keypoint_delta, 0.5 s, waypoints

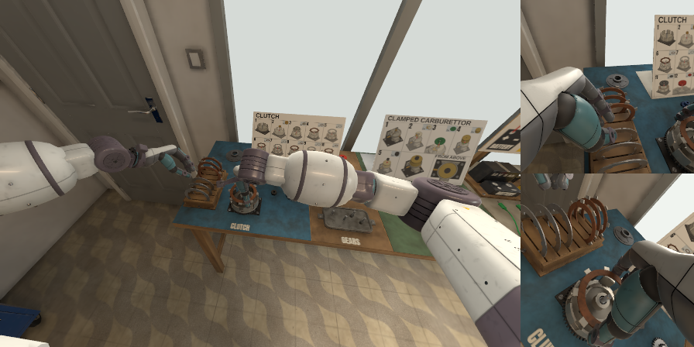R -65 552 433, 1 100 -5, -28 5 96, 70, tips 22 -2 153, 22 122 155, 9 56 79. L -287 490 489, 54 84 -3, -3 -2 -100, 11, tips 21 -42 153, 29 -74 155, 6 -74 155. Base. Head 6 46. Camera 646, 0 72 70, 100 0 0

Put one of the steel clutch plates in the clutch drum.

R501501500496501515504499486t501514501i500488502m500500500 L498522497492506504496501513t500500500i500500500m500500500 B500500500 E499500
